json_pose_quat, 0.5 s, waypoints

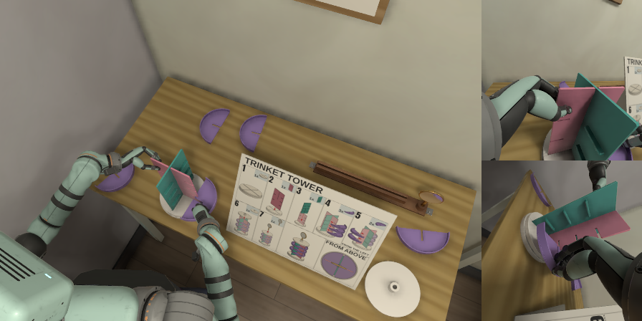R 366 -207 84, 38 -13 -91, 78 58 24, 0, tips 12 33 104, 23 42 104, 6 44 106. L 483 -62 193, -25 -78 -57, -93 35 -7, 0, tips 14 -33 104, 21 -44 106, 6 -44 105. Base. Camera -21 -401 1222, 45 7 -89, 3 -100 -6
{"right": {"position": [0.366, -0.207, 0.084], "rotation": [0.204, 0.455, 0.866, 0.030], "gripper": 0.000, "thumb": [0.012, 0.033, 0.104], "index": [0.023, 0.042, 0.104], "middle": [0.006, 0.044, 0.106]}, "left": {"position": [0.483, -0.062, 0.193], "rotation": [0.364, 0.490, -0.738, 0.288], "gripper": 0.000, "thumb": [0.014, -0.033, 0.104], "index": [0.021, -0.044, 0.106], "middle": [0.006, -0.044, 0.105]}, "base": [0.000, 0.000, 0.000]}

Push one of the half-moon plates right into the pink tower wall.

{"right": {"position": [0.380, -0.200, 0.084], "rotation": [0.202, 0.436, 0.876, 0.040], "thumb": [0.016, 0.061, 0.090], "index": [0.016, 0.032, 0.098], "middle": [0.003, 0.027, 0.096]}, "left": {"position": [0.482, -0.063, 0.190], "rotation": [0.364, 0.490, -0.738, 0.286], "thumb": [0.017, -0.059, 0.090], "index": [0.015, -0.028, 0.098], "middle": [0.003, -0.029, 0.096]}}
